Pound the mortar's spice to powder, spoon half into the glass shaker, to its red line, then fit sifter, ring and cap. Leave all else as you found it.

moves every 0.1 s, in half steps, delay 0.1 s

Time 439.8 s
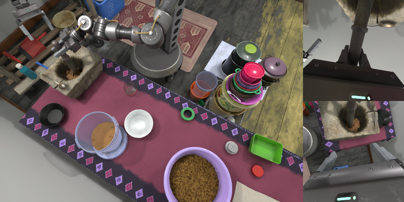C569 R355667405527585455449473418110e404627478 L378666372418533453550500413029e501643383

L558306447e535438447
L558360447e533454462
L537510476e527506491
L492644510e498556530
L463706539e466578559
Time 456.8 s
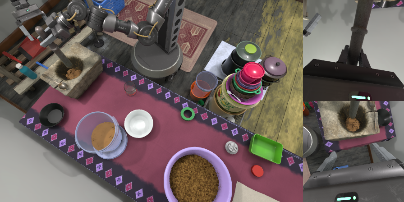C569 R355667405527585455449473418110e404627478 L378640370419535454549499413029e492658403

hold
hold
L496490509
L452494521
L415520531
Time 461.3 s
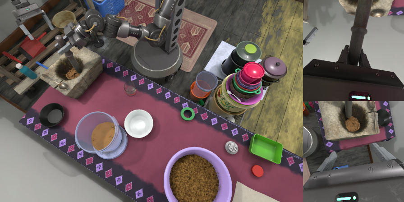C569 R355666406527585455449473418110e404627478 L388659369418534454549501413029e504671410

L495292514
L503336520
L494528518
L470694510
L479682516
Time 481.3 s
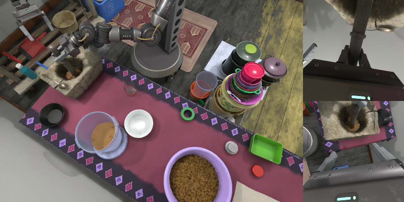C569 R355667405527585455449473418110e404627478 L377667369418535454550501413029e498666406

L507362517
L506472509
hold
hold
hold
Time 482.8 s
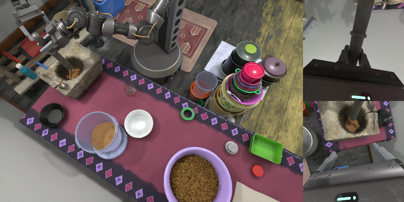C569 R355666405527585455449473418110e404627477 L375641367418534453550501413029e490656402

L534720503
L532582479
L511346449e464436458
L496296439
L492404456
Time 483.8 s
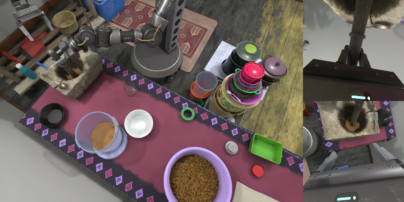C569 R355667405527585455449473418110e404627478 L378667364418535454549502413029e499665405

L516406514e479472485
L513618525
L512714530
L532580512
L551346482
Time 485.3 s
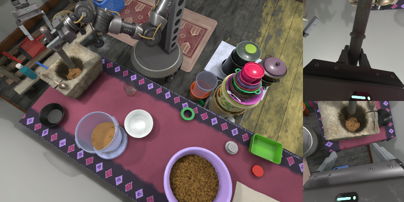C569 R355666406527585455449473418110e404626478 L384641369419535454550500413029e497661403

L495646526
L533412530e497492488
L561284533e477466469
L567334534e487478481
L540490518
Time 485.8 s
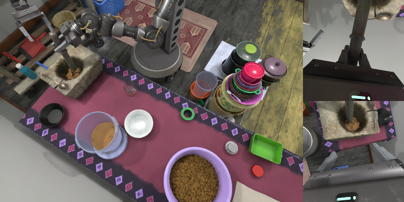C569 R354667405527585455449473418110e404627477 L386648374419535454550500413029e501665404

L485648492
L452698474
L460530484
L480312503
L496280518
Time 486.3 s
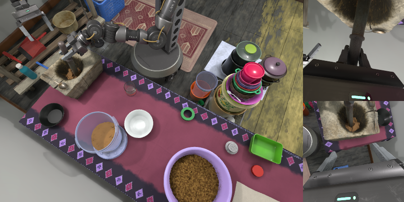C569 R354668405527585455449473418110e404627478 L384668373419536454550500413029e505669406

L501416518
L482620503
L467720484e527536524
L480596510
L499358550
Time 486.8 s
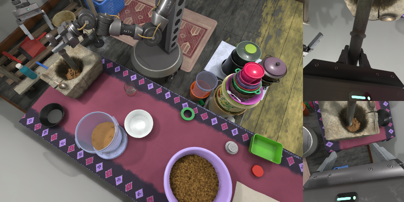C569 R355666406527585455449473418110e404627478 L379664373419535454550501413029e499666406

L510290582
L511368574
L508572521e522518504
L500704454e553546513
L502618437e529520499
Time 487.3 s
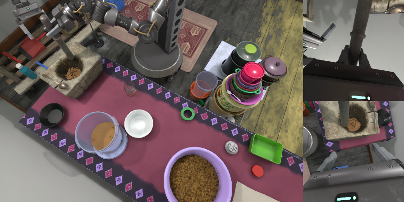C569 R355666406527585455449472418110e404627478 L379645385418533454550501413029e494662405

L497390466e464460481
L491278505e432432477
L497358511
L499574496
L496716464
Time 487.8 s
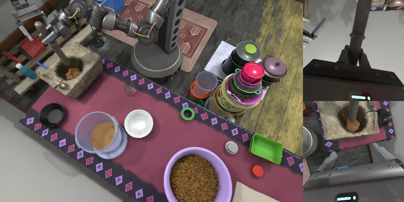C569 R355666406527585455449473418110e404627477 L377642376419536454550500413029e492658403

L485628473
L461388508e436444492
L446280547e404410489
L454358554
L498566523
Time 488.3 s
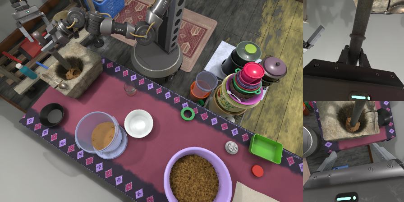C569 R355667404527585455449473418110e404627477 L369645374419535454550500413029e488656404

L540700479
L555614458
L532384473e496470468
L505274497502502508492e455432462
L505358505e466456482
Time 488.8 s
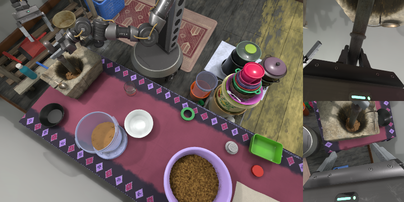C569 R355668404527585456449473418110e404627477 L373659371419536453550499413029e494660404

L518576499e523528508
L533718475501498502492e562568523
L537626478e549542505
L526378497498500501500e486470477
L512276515e450438470
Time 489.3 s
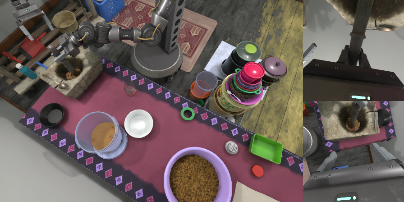C569 R355667405527585455449473418110e404627478 L377668368419535454550501413029e499665404

L509348516
L507462511
hold
hold
hold
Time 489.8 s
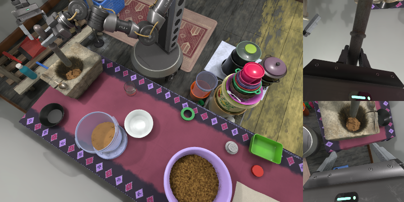C569 R355667405527585455449473418110e404627478 L378641370419535454550500413029e493657400

hold
hold
hold
hold
L458498476
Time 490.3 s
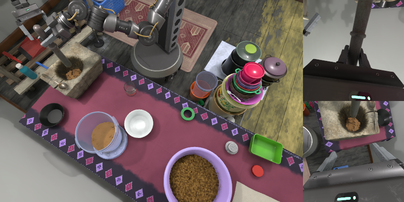C569 R355667405527585455449473418110e404627478 L378640370419535454549500413029e493657400

L425522460
L457628480
L524708519
L557574528
L542348511e491470475
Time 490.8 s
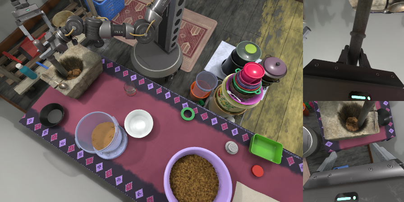C569 R354667406527585455449473418110e404627478 L370663366419535454549500413029e492659404

L521290501e462436465
L514408507
L521624515
L532720510
L535582482
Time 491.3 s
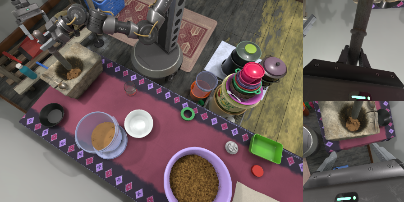C569 R355666406527585455449473418110e404627478 L376648368418534454549501413029e495658401

L520344451e472444458
L512298435
L505402455
L502608506
L500700548
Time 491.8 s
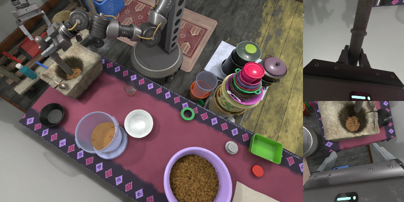C569 R355666406527585455449473418110e404627478 L380643358419535454549500413029e496656397

L505568559
L513344534
L516294512e452440467
L515404517
L507616527
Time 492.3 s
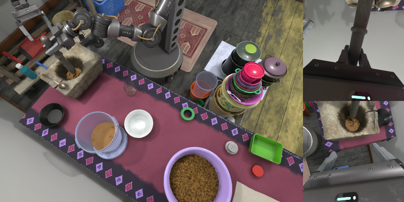C569 R355667405527585455449473418110e404627478 L381643366418535454549500413029e496659400

L505718534
L529588517
L554348492
L569300471e485458460
L558388478
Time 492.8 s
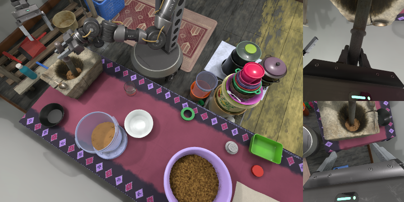C569 R354667405527585455449473418110e404627478 L385656369419536454549500413029e504665401

L516566498
L464688514
L453648525
L475422521
L500290516
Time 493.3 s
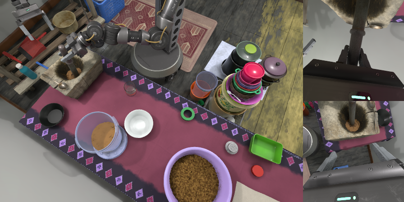C569 R355667405527585455449473418110e404627478 L385667369418534455549502413030e507668403

L507320519
L499512521
L472694518
L480686520
L517488531
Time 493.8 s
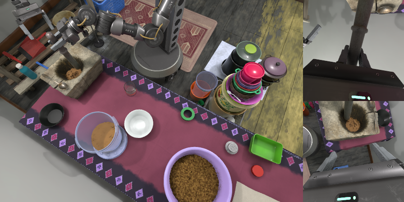C569 R355666406527585455449472418110e404627478 L382655372418535454549501413029e501664403

L549310543e476470480
L558312545e480472480
L547432535
L502608501
L462708467
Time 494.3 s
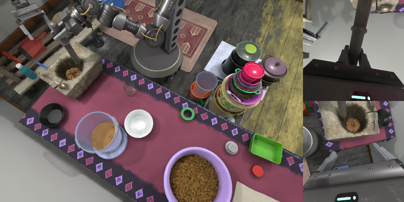C569 R355666406527585455449472418110e404626478 L390642380419535454549500413029e502664402

L460594467
L475362492
L490290511e424436479
L496374516e449458489
L488572501
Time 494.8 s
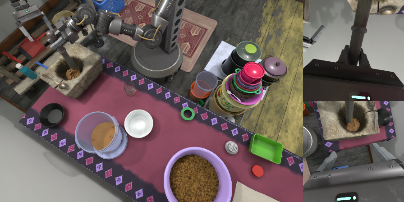C569 R355667405527585455449473418110e404627478 L382644375418535454549500413029e497661402

L472714481
L476652494
L488414539
L495306576
L495340576e445452496
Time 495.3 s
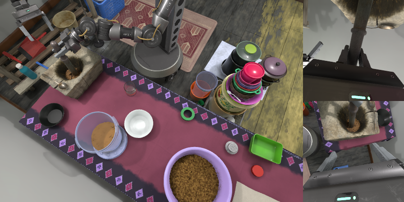C569 R355667404527585455449473418110e404627477 L378661375419536453550499413029e498664404

L505526534e504504501
L509690471e553548511
L513650439e543538507
L504430462e482476488
L496302493507500502492e443440480
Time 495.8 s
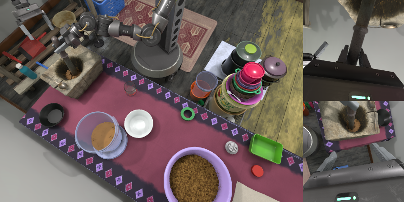C569 R355667405527585455449473418110e404627478 L378665377419534452550498413031e499664404

R505494517 L494340508503500503500
L503536495
L504708468501500502492
L495666466
L467436494
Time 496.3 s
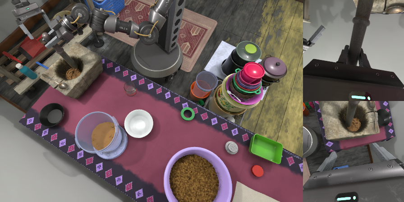C569 R355666406527585455449472418110e404627478 L376657374418535454550501413029e496661403

L444318530e405416494
L439338535e411420499
L483528523e484494510
L538692494e557568518
L563650473e570562500
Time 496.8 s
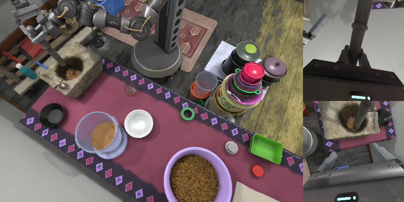C569 R355666406527585455449473418110e404627478 L366644376418534454549501413029e485653403

L544430478e514492476
L513308494e464444472
L500346500
L519536501
L536704488
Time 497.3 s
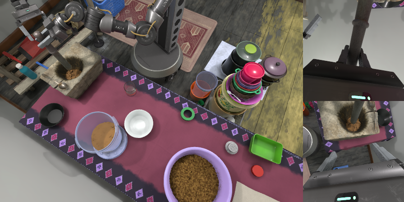C569 R355667406527585455449473418110e404627478 L373641371418534453549499413029e491654400

L544652486
L531422498e497482482
L515308510e455442471
L501334512
hold
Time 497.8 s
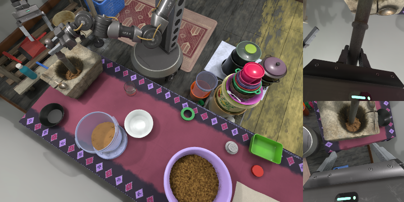C569 R355667405527585455449473418110e404627478 L379646369418534454550500413029e497658399

hold
hold
L507490502
hold
hold
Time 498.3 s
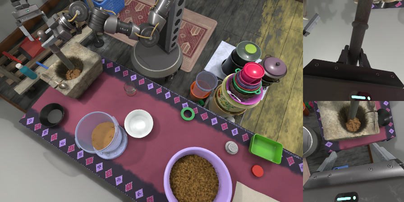C569 R355667405527585455449473418110e404627478 L379641369419535454550500413029e495656399

hold
hold
L459498461500500500490
L424522433
L453626463
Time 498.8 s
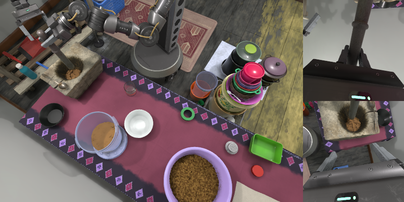C569 R355667405527585455449473418110e404627478 L377641368419535454550500413029e493655399

L516708521
L548572539e542550511
L540350516e493470473
L520318499e468444467
L514416505
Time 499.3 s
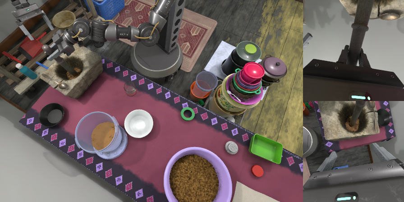C569 R355667405527585455449473418110e404627478 L375653365419535454550500413029e494658400

L520620521
L531712523
L537582492
L529352453e483450459
L524316434e465428447
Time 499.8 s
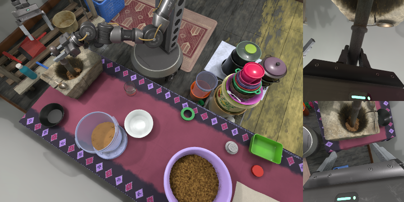C569 R355666406527585455449473418110e404627478 L379664367418534454549502413029e501664402

L516408450
L503608505
L490696546
L493566560
L506350531496498499490
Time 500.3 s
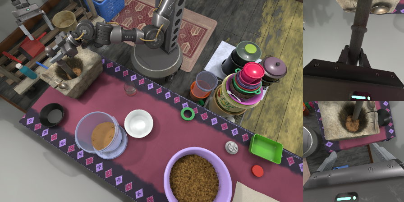C569 R355666405527585455449473418110e404627478 L380662362418535455549502413030e501662400

L513304511493500498490e455442471
L513408517496500501490e477470485
L503616528499500498490
L497716536498500501490
L523594525
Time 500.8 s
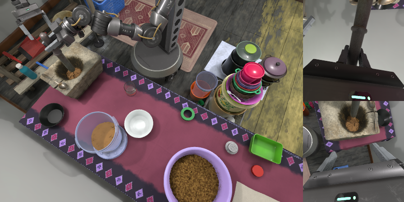C569 R355666406527585455449473418110e404627478 L381648367418534454550501413029e498660399

L552354503499500502500e501478473
L573304485
L565376487
L522554498
L467680507
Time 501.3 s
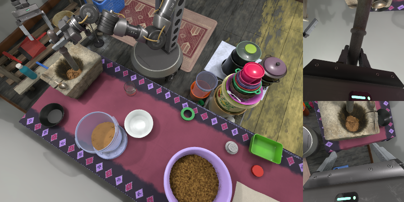C569 R355666406527585455449473418110e404627478 L391643368419536454549500413029e503662398

L447658512
L467450515
L493298514
L505312517
L499486519
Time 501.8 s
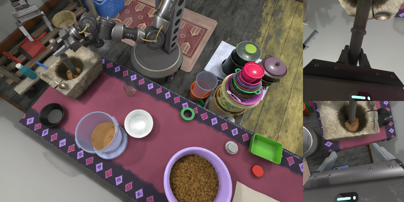C569 R354667405527585455449473418110e404627478 L383649369419535454549501413029e500662400

L475670513
L474704511e524538527
L503532528e503506505
L534326549e473466483
L548308555
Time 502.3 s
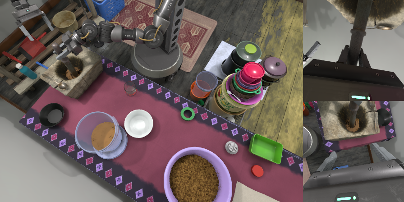C569 R355667405527585455449473418110e404627478 L380666373419535453550499413029e502665403

L543396546
L511574511
L475694467
L468634457e506512509
L476406480e451458486
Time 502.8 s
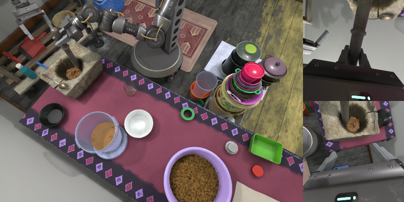C569 R355666406527585455449473418110e404627478 L384659378418535454549500413029e504665402

L488284507502500501500
L495336514
L493528504
L480690479
L476686481
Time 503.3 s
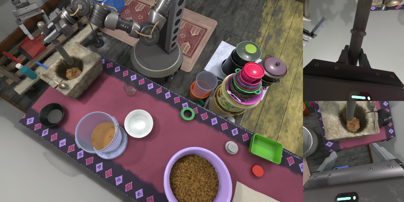C569 R355666406527585455449472418110e404627478 L379643376418534454550501413029e495658400

L481466522
L483300567e428438492
L484312579e431442498
L496486547e483490507
L510670483e543546513
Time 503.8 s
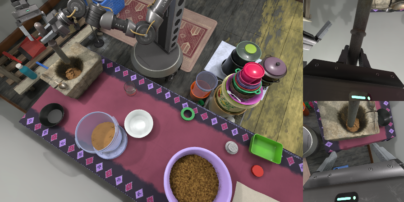C569 R355666406527585455449473418110e404627477 L374642381419535453550500413029e490656402

L523672440e554546502
L518482452e506492484
L501298487e454440475
L496308509502502506490e448442485
L507486502500500500490e492494502
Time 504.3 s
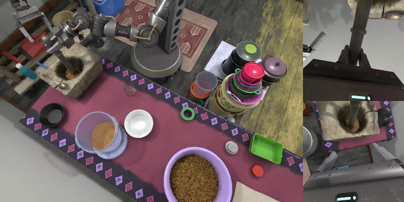C569 R355667404527585456449473418110e404627477 L374649373418534453550500413029e494657400

L510680475502500501490e538548519
L503690458e532542518
L473484478e467472499
L445306511e408410487
L438316525497500503500
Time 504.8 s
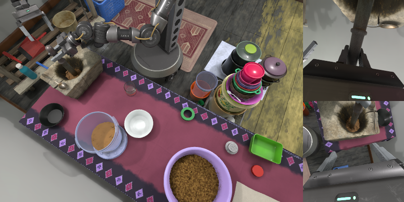C569 R355667404527585455449473418110e404627478 L373664369419536454549500413029e495659402

L473482522
L527672501
L562676483
L555478481e532508479
L523300494e476444465
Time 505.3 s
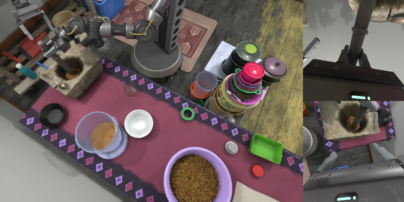C569 R355667405527585455449473418110e404627478 L370666371419535453549498413030e493659403

L509314502e462442475
L516490506e503500497
L532684496e555564518
L543688489e562566516
L533478499e512500491
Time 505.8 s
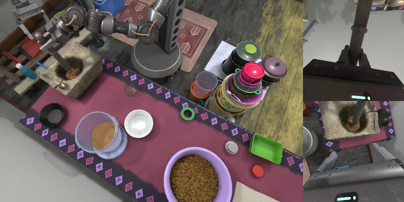C569 R355666406527585455449472418110e404627478 L374654370418535454549501413029e495658400

L516304512e459444472
L504314515e451444480
L506422513
L505486503
L504490493
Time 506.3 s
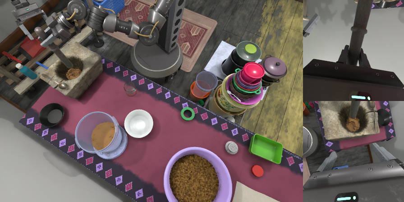C569 R355666406527585455449472418110e404627478 L378641371419535454549499413029e494655398

hold
hold
L500490469
L494502406
L494596417
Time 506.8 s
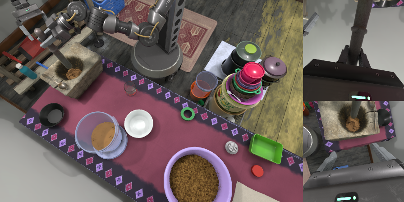C569 R355667406527585455449473418110e404627478 L377641368418535454549500413029e494655397

L505712497500500500500
L514634558
L519402547e486484493
L518296520495498495490e462438465
L516358512495500497490
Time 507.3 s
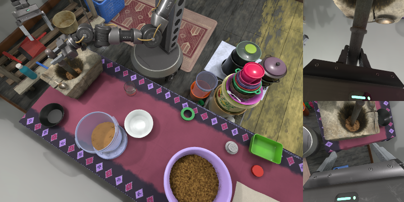C569 R354667406527585455449473418110e404627478 L377658363418534454549502413030e498660400

L514568521499500496490
L505718528500500500490
L505646505
L504406460
L508306428e453414446
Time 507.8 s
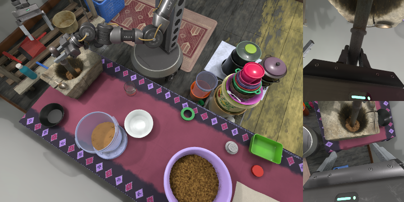C569 R355667405527585455449473418110e404627478 L378666367418533454549502413029e500663402

L505352432e461426457
L506554484
L500700537
L496628563
L497404544
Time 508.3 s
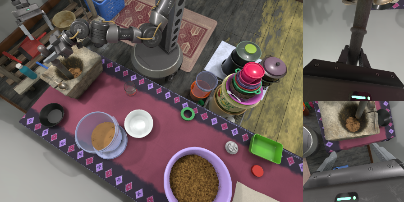C569 R355666406527585455449473418110e404627478 L377658358418535454549502413029e498658398

L500294516493500498490e449434470
L500356516494502502490
L504560524499500498490
L498714530500500500500
L499644502
